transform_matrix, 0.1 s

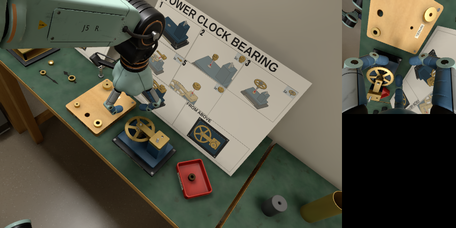R 528 166 73, 0 0 -100, 96 28 0, 48, tips 0 -33 133, 28 16 133, -28 16 133. Base. Camera 361 -188 612, 39 44 -81, 88 -43 19
matrix: -0.278 0.961 0.000 0.528 0.961 0.278 -0.002 0.166 -0.002 0.000 -1.000 0.073; gripper: 0.048; thumb: 0.000 -0.033 0.133; index: 0.028 0.016 0.133; middle: -0.028 0.016 0.133
base: 0.000 0.000 0.000

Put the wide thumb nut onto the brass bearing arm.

matrix: -0.455 0.891 0.001 0.518 0.891 0.455 0.003 0.220 0.002 0.002 -1.000 0.057; index: 0.028 0.015 0.133
